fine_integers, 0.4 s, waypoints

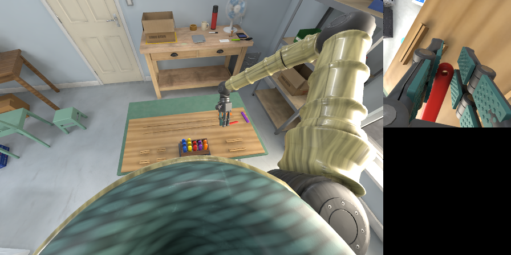R 550 -368 139, -59 7 -81, 80 22 -56, 21. Base. Head -15 57. Camera 118 -19 855, 53 -14 -83, -26 -97 0
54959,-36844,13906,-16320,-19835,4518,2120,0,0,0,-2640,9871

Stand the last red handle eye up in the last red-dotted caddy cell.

55038,-27612,17588,-8678,-19457,3415,48,9,0,1,-2634,9868
